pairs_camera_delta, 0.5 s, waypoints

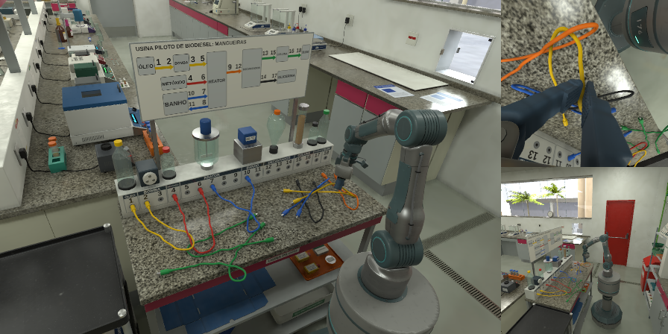R 389 84 1410, -16 86 48, -46 36 -81, 5. Base. Camera 962, 4 -83 -55

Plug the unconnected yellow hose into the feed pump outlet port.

position x=+46 y=-171 z=-76 rotation rx=+7.9 ry=+2.4 rz=+7.3 grip=-5 | base forward=+0 left=+0 turn_left=+0.0
